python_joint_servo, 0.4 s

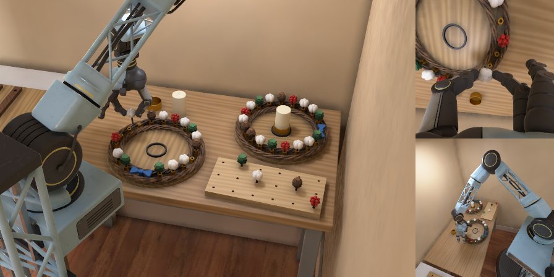R joints 9 55 45 111 -59 42 -46, 616 260 121, -1 -1 -100, -47 88 0, 26, tips 0 -24 175, 30 95 176, 0 25 178, -30 95 176. Torso joints 622. Base. Camera -499 -821 1271, 63 44 -64, 57 -82 1
arm.servo_j([0.158, 0.952, 0.783, 1.929, -1.029, 0.740, -0.799])
arm.gripper.move(0.026)
arm.move_thumb(0.000, -0.024, 0.175)
arm.move_index(0.030, 0.095, 0.176)
arm.move_middle(0.000, 0.025, 0.178)
arm.move_ring(-0.030, 0.095, 0.176)
torso.move(0.622)
base.move(0.000, 0.000, 0.000)

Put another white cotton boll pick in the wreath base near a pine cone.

arm.servo_j([0.113, 0.981, 0.762, 1.903, -1.045, 0.725, -0.769])
arm.gripper.move(0.011)
arm.move_thumb(0.000, -0.003, 0.167)
arm.move_middle(0.000, -0.010, 0.163)
arm.move_ring(-0.030, 0.096, 0.176)
